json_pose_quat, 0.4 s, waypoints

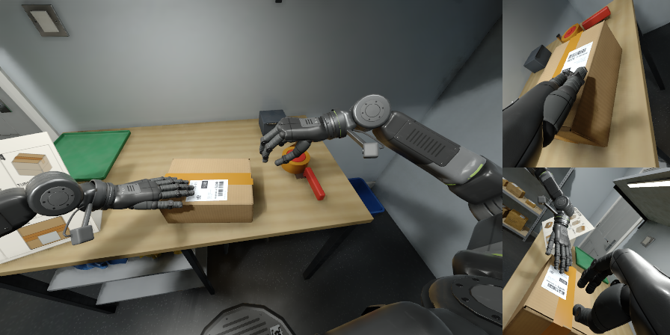R 402 -182 228, 15 48 -86, 25 83 50, 23, tips 15 28 124, 23 65 125, 6 65 125, -10 40 66, -22 39 60. L 424 125 84, 5 -12 -99, -31 94 -13, 27, tips 55 -104 74, 27 -143 97, 3 -150 105, -17 -145 97, -40 -123 85. Base. Head -17 43. Camera 95 -26 550, 66 -22 -72, -30 -95 1
{"right": {"position": [0.402, -0.182, 0.228], "rotation": [0.040, 0.142, 0.955, 0.257], "gripper": 0.023, "thumb": [0.015, 0.028, 0.124], "index": [0.023, 0.065, 0.125], "middle": [0.006, 0.065, 0.125], "ring": [-0.010, 0.040, 0.066], "little": [-0.022, 0.039, 0.060]}, "left": {"position": [0.424, 0.125, 0.084], "rotation": [0.013, -0.156, 0.986, -0.063], "gripper": 0.027, "thumb": [0.055, -0.104, 0.074], "index": [0.027, -0.143, 0.097], "middle": [0.003, -0.150, 0.105], "ring": [-0.017, -0.145, 0.097], "little": [-0.040, -0.123, 0.085]}, "base": [0.000, 0.000, 0.000], "head": [-0.302, 0.757]}

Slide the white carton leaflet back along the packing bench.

{"right": {"position": [0.403, -0.182, 0.228], "thumb": [0.015, 0.027, 0.124], "index": [0.024, 0.065, 0.125], "little": [-0.021, 0.039, 0.059]}, "left": {"position": [0.423, 0.162, 0.141], "rotation": [0.008, -0.158, 0.986, -0.051], "gripper": 0.025, "thumb": [0.056, -0.104, 0.075], "middle": [0.004, -0.148, 0.107]}, "head": [-0.301, 0.757]}
